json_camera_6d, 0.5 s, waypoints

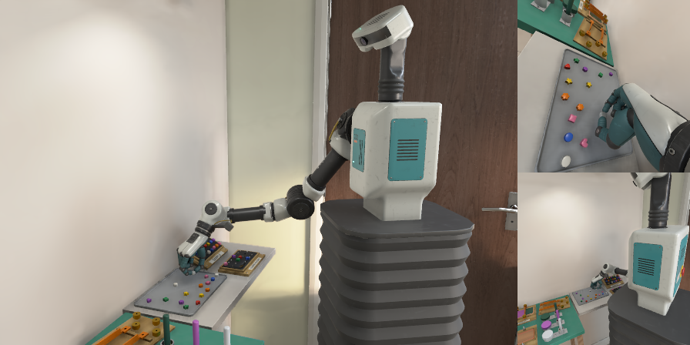R -223 343 1336, -2 99 16, -69 10 -72, 3, tips 18 33 107, 18 58 108, 6 43 70, -10 41 62, -22 39 56. Base. Camera 1445, 0 -98 -19
{"arm": {"position": [-0.223, 0.343, 1.336], "rotation": [0.726, 0.129, -0.675, -0.687, 0.104, -0.719], "gripper": 0.003, "thumb": [0.018, 0.033, 0.107], "index": [0.018, 0.058, 0.108], "middle": [0.006, 0.043, 0.070], "ring": [-0.010, 0.041, 0.062], "little": [-0.022, 0.039, 0.056]}, "base": [0.000, 0.000, 0.000]}

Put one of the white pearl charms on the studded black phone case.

{"arm": {"position": [-0.096, 0.313, 1.426], "rotation": [0.505, 0.164, -0.848, -0.863, 0.061, -0.502], "gripper": 0.000, "thumb": [0.018, 0.035, 0.105], "index": [0.018, 0.055, 0.107], "middle": [0.006, 0.043, 0.070], "ring": [-0.010, 0.041, 0.061], "little": [-0.021, 0.039, 0.056]}, "base": [0.000, 0.000, 0.000]}
